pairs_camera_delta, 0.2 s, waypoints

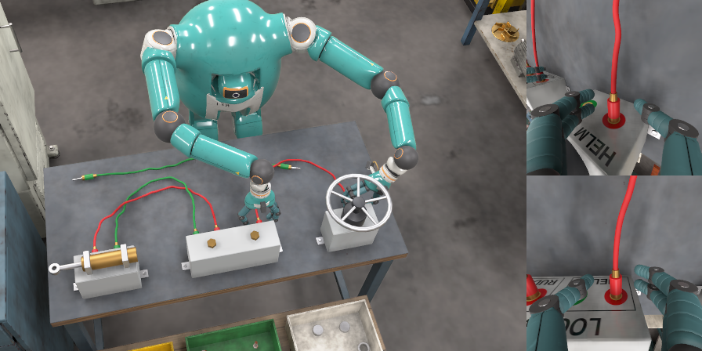R -14 140 1850, -4 64 76, 96 -18 20, 56, tips 0 -38 145, 12 36 146, -12 36 146. L 288 93 1906, -59 62 51, 77 25 59, 55, tips 0 36 145, 12 -36 146, -12 -36 147. Base. Camera 1681, 6 -55 -83

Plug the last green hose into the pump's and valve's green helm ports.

R: position x=-1 y=-9 z=-4 grip=-1 thumb thumb_x=+0 thumb_y=+0 thumb_z=+0 index index_x=+0 index_y=+0 index_z=+0 middle middle_x=+0 middle_y=+0 middle_z=+0 | L: position x=+3 y=-6 z=-2 grip=+1 thumb thumb_x=+0 thumb_y=+0 thumb_z=+0 index index_x=+0 index_y=+0 index_z=+0 middle middle_x=+0 middle_y=+0 middle_z=+0 | base forward=+0 left=+0 turn_left=+0.0
